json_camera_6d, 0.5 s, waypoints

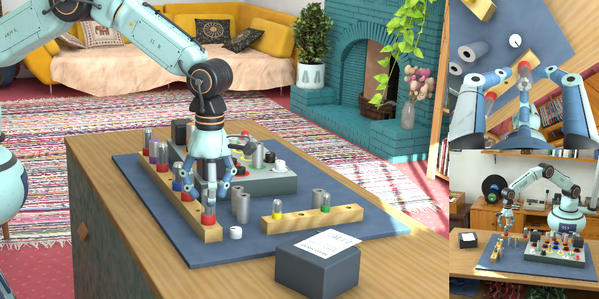R -33 96 1459, -1 95 30, -80 17 -58, 47, tips 0 -32 146, 28 16 146, -27 16 146. Base. Camera 646, 1 -95 -31
{"arm": {"position": [-0.033, 0.096, 1.459], "rotation": [0.603, 0.247, -0.758, -0.797, 0.170, -0.579], "gripper": 0.047, "thumb": [0.000, -0.032, 0.146], "index": [0.028, 0.016, 0.146], "middle": [-0.027, 0.016, 0.146]}, "base": [0.000, 0.000, 0.000]}

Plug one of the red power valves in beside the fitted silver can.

{"arm": {"position": [-0.033, 0.103, 1.461], "rotation": [0.603, 0.247, -0.758, -0.797, 0.170, -0.579], "gripper": 0.045, "thumb": [0.000, -0.029, 0.146], "index": [0.026, 0.015, 0.146], "middle": [-0.026, 0.015, 0.146]}, "base": [0.000, 0.000, 0.000]}
